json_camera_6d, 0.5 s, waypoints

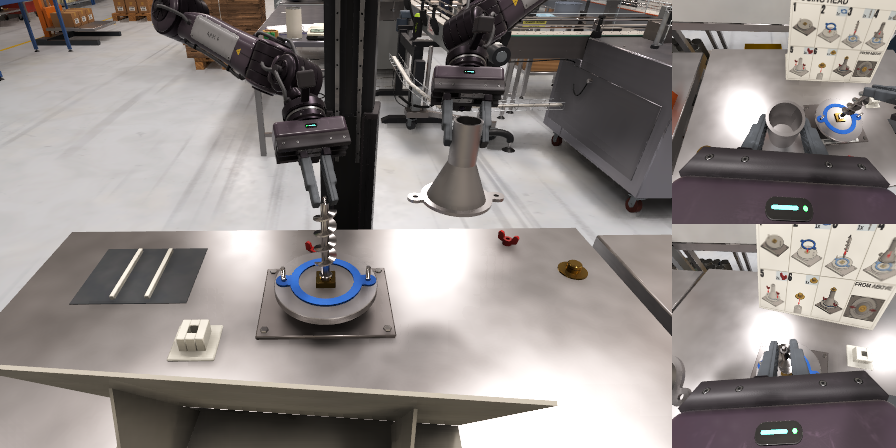R -18 -40 634, 22 93 -29, -96 15 -24, 15. L 207 -137 686, -10 95 -30, -99 -7 11, 45. Base. Camera 1296, 0 -84 -54
{"right": {"position": [-0.018, -0.040, 0.634], "rotation": [0.176, -0.326, -0.929, -0.959, 0.154, -0.236], "gripper": 0.015}, "left": {"position": [0.207, -0.137, 0.686], "rotation": [-0.084, -0.313, -0.946, -0.991, -0.071, 0.111], "gripper": 0.045}, "base": [0.000, 0.000, 0.000]}

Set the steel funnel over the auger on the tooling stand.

{"right": {"position": [-0.019, -0.046, 0.636], "rotation": [0.176, -0.328, -0.928, -0.959, 0.154, -0.236], "gripper": 0.034}, "left": {"position": [0.203, -0.141, 0.682], "rotation": [-0.083, -0.316, -0.945, -0.991, -0.071, 0.111], "gripper": 0.035}, "base": [0.000, 0.000, 0.000]}
